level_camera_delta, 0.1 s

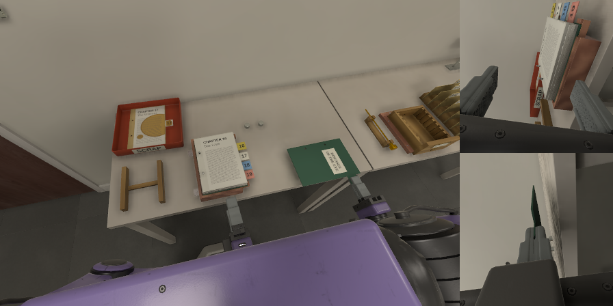R 428 650 262, -22 1 97, 0 100 -1, 1. L 5 587 150, -23 6 97, 1 100 -6, 94. Base. Head -12 60. Camera 684, 0 87 50, 100 0 0

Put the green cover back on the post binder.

R484456514501492500499 L500500500500500500500 B500500500
